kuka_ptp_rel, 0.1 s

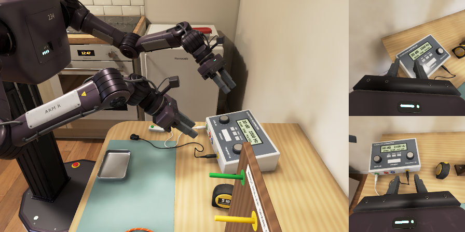R joints 46 39 -34 94 -57 -40 -100, 680 -181 137, 72 22 -66, 30 -96 1, 40. L joints 58 9 -29 62 -45 -49 -128, 778 49 169, 71 -29 -64, -38 -93 -1, 40. Torso joints 664. Camera 754 -767 581, -17 81 -56, 98 21 0

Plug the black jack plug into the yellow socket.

R: PTP_REL {A1 -0.03, A2 0.07, A3 0.06, A4 0.31, A5 -0.24, A6 -0.10, A7 0.31}
L: PTP_REL {A1 -0.05, A2 0.02, A3 0.07, A4 0.26, A5 -0.20, A6 -0.16, A7 0.19}
